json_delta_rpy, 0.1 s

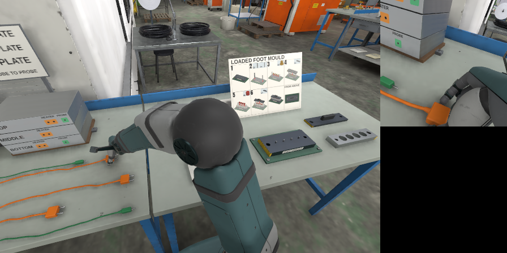R 527 356 15, -2 47 -88, 100 3 -1, 25, tips 15 19 124, 15 75 125, 6 44 75. Base. Head -15 42. Camera 20 151 575, 72 -19 -67, -26 -97 0

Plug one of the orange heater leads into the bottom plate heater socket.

{"arm": {"grip": 0.20, "thumb": {"thumb_x": 0.2, "thumb_y": 1.5, "thumb_z": 0.1}}}
